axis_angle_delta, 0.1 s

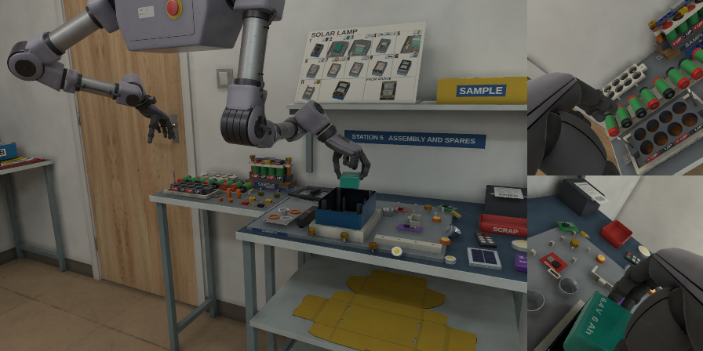R 312 -362 158, 9 -5 -99, 17 -98 6, 51, tips 15 14 124, 23 80 126, 5 80 125, -12 43 56, -28 40 51. L 275 360 248, 0 0 -100, -100 0 0, 96, tips 15 12 123, 26 -105 124, 5 -106 125, -16 -106 122, -40 -102 103. Base. Camera -865 -692 451, 86 46 -23, 47 -88 -3

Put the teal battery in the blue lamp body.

right position: -1.5 -0.8 -2.9; rotation: -0.05 0.03 -1.00 9.0; gripper: 3.6; thumb: 0.2 2.3 -0.4; index: -0.1 -1.1 -0.2; middle: 0.0 -1.1 -0.3; ring: 0.0 0.0 0.0; little: 0.0 0.0 0.0
left position: 0.0 0.0 0.0; thumb: 0.0 0.0 0.0
base: 0.0 0.0 0.0
